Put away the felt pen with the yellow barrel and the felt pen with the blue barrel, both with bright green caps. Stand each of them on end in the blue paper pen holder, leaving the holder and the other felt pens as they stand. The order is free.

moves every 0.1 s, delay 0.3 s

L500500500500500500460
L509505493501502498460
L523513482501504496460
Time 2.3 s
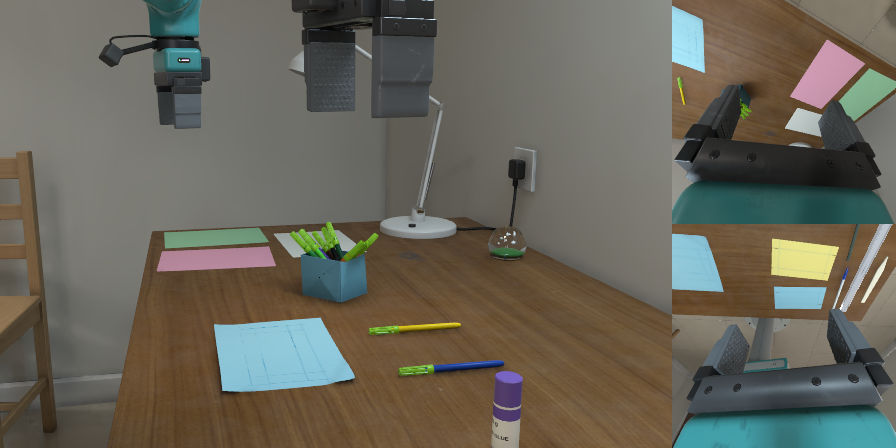C512 R504506372500600500543500410094 L439516515501600500456500590094

L532518474502505495460
L537520471502504495460
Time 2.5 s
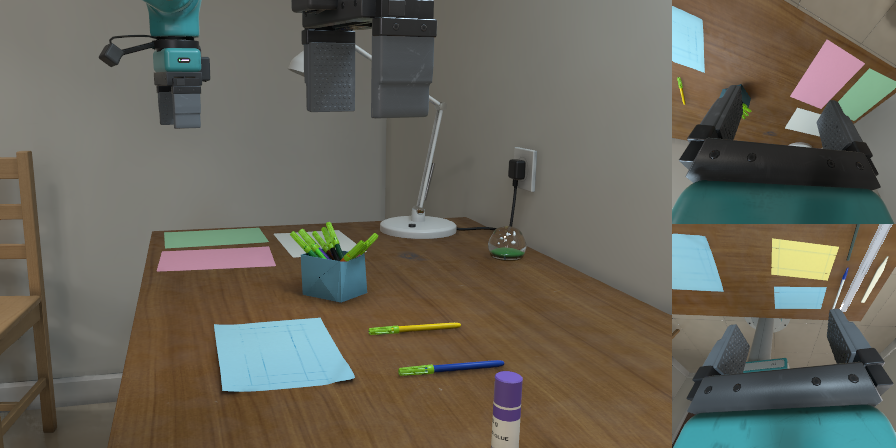C512 R504506372500600500543500410094 L439516515501600501457500590085

L538522470501503496500
L538523470501503497500
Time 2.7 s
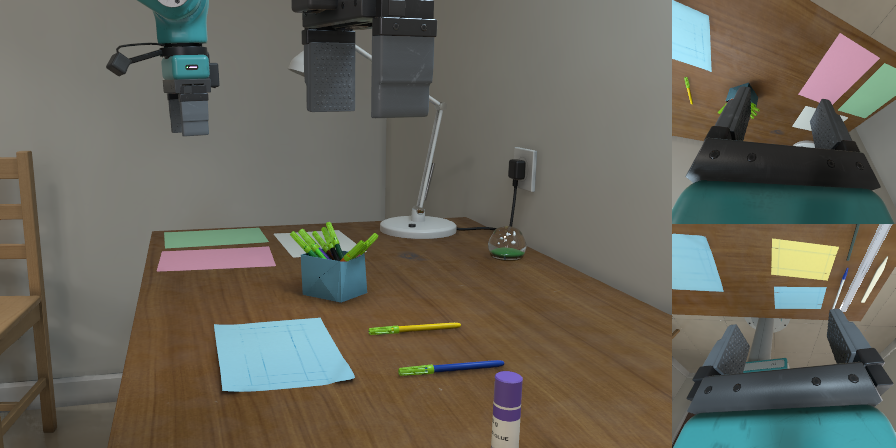C512 R504506372500600500543500410094 L445520510504600501460500592067

L537522471501503497500
L538523470501503497500
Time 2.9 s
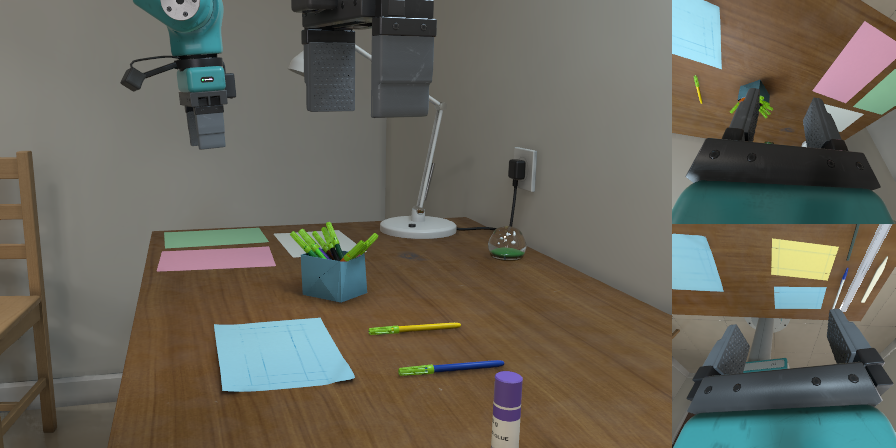C512 R504506372500600500543500410094 L454524503508600503463500593049

L537524471501502497500
L538524471501502497500
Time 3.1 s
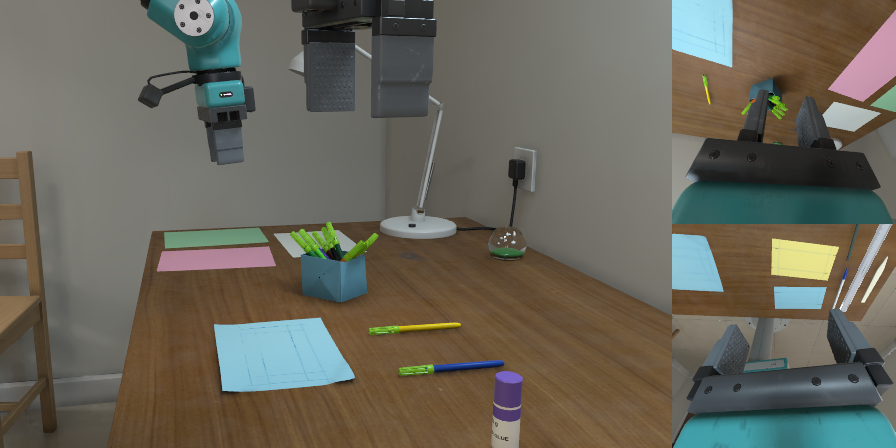C512 R504506372500600500543500410094 L462529497510599503465500594032

L537524472501503497500
L536525472500503497500
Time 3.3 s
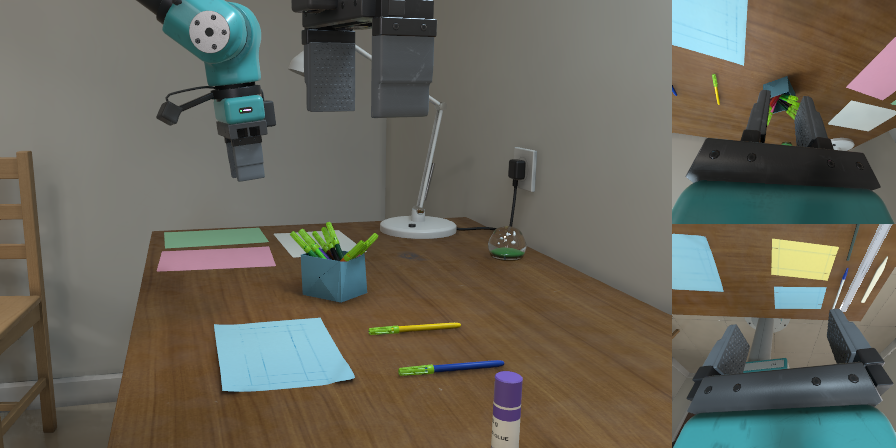C512 R504506372500600500543500410094 L470534490512599504467500594032

L537526472500502497500
L537526474501502497500
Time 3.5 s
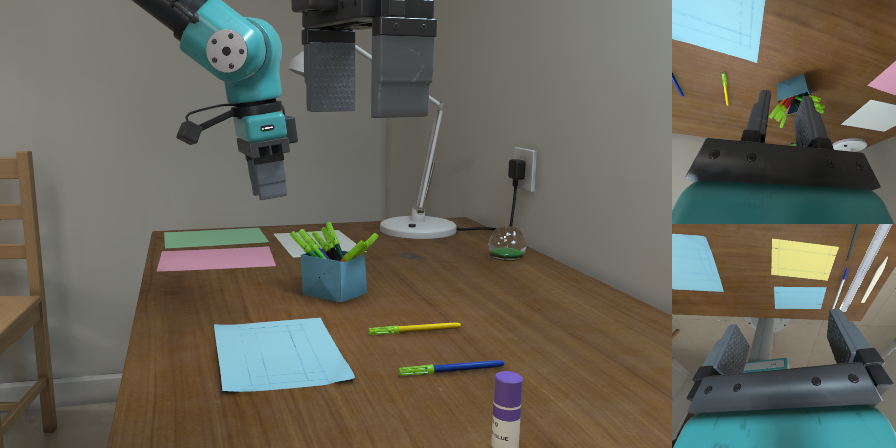C512 R504506372500600500543500410094 L478539484514599504468500595032

L536528474501503497500
L536529475501503497500
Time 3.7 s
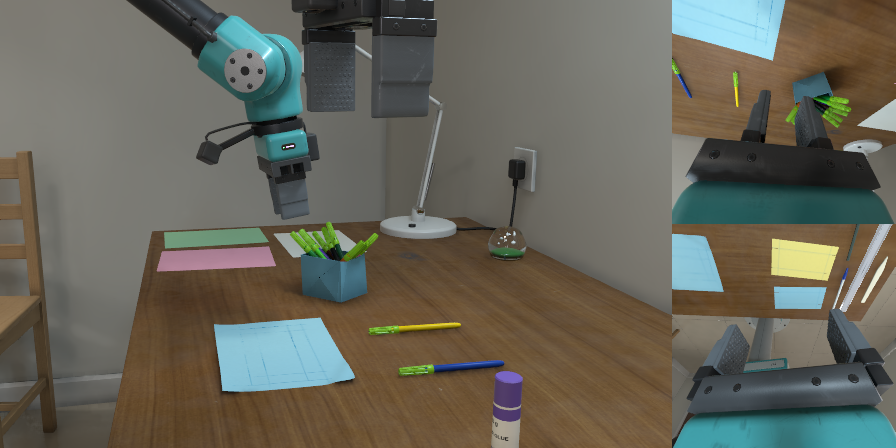C512 R504506372500600500543500410094 L486545478516599504470501595032

L534528479501503496500
L532528481501503496500
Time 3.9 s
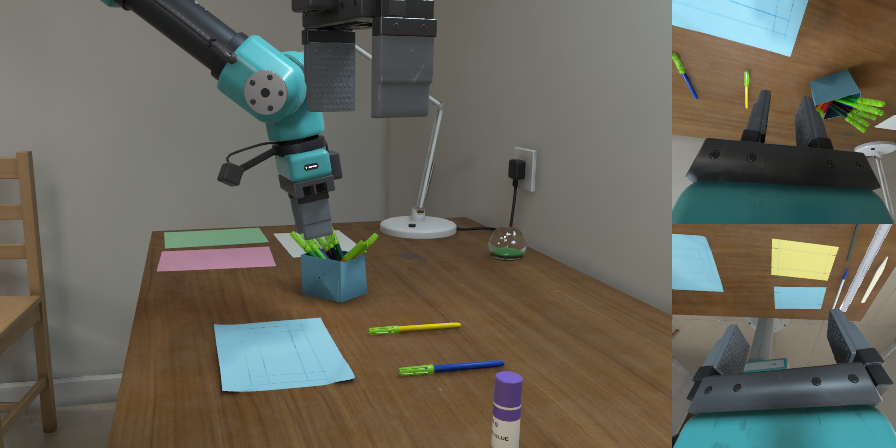C512 R504506372500600500543500410094 L495551472518598505472501596032

L526527487501503497500
L521527492501503497500
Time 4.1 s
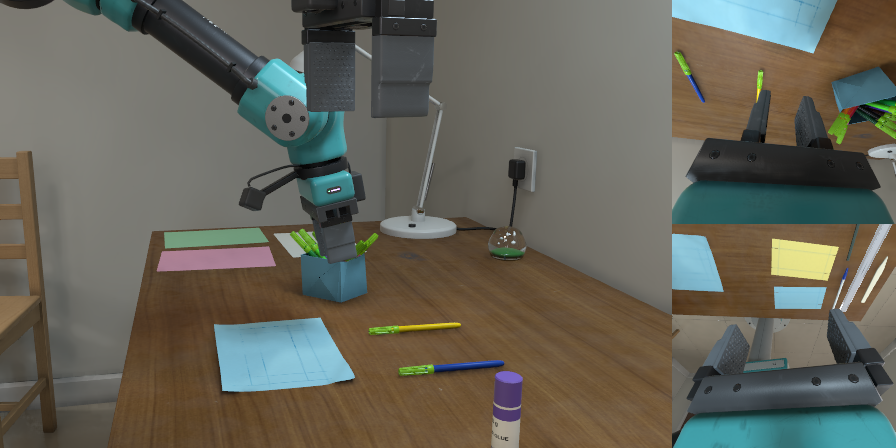C512 R504506372500600500543500410094 L502557467520598505474501597032

L513519497501502497500
L506509499
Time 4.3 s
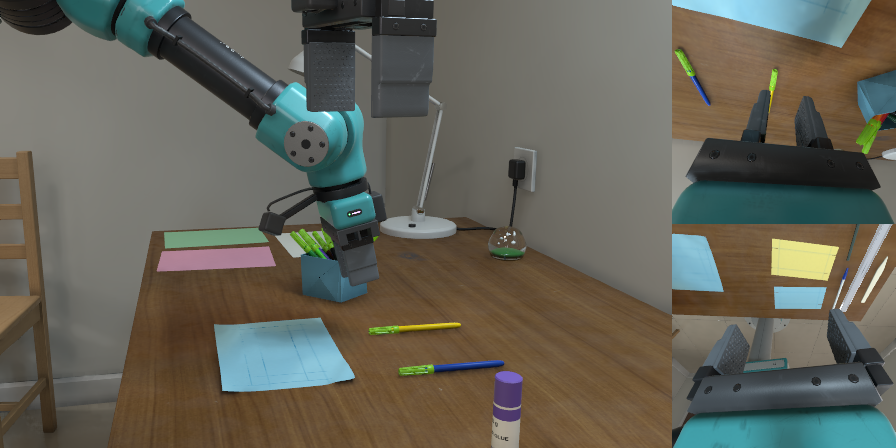C512 R504506372500600500543500410094 L509563463522597505476500597032

hold
hold
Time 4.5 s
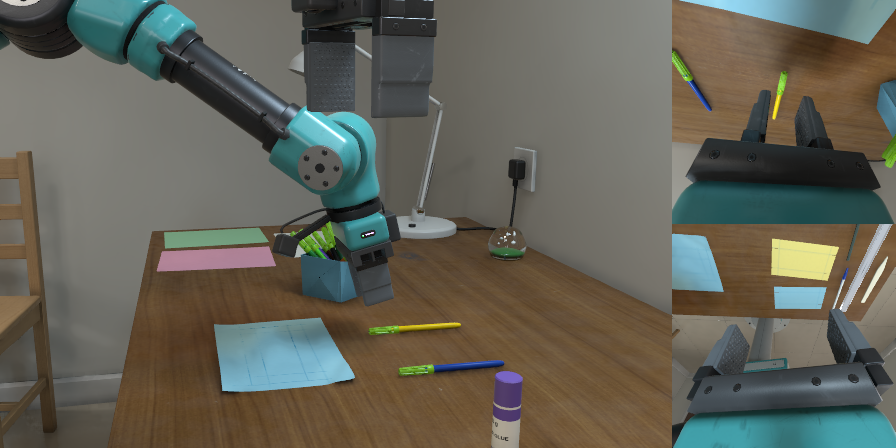C512 R504506372500600500543500410094 L513569461524597505478500598032

L500501501
L504507501
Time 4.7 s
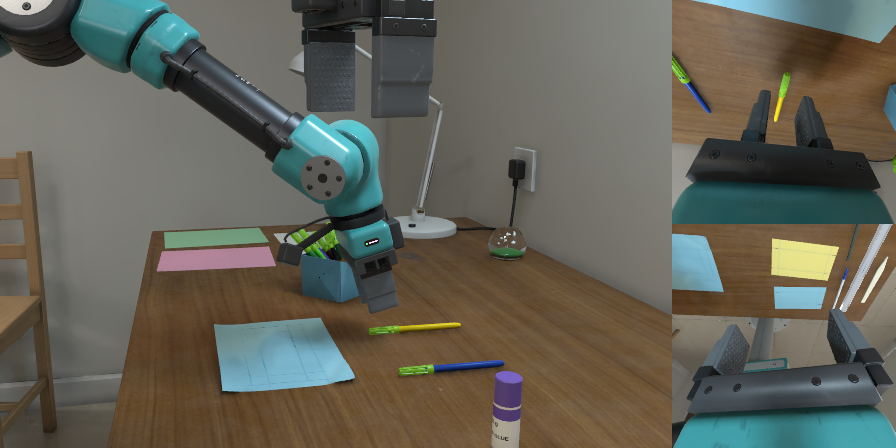C512 R504506372500600500543500410094 L514570461525597505479500598032

L508513501
L508516501
L505517501
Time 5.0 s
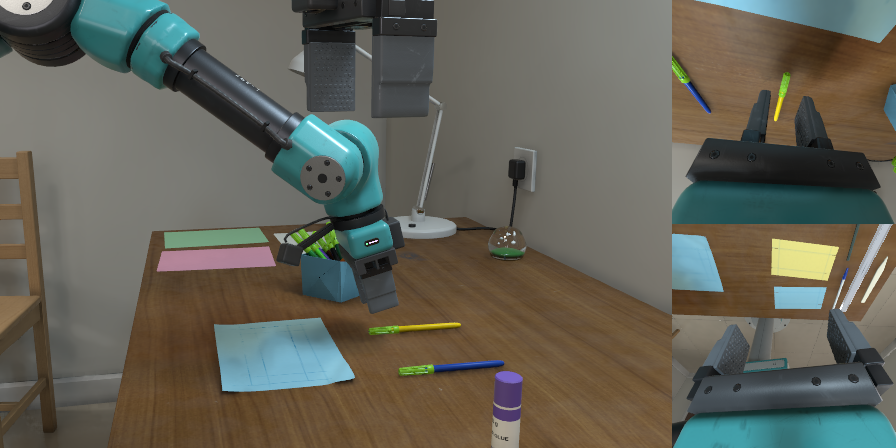C512 R504506372500600500543500410094 L514570461525597505479500598032

L502514500
L501511500
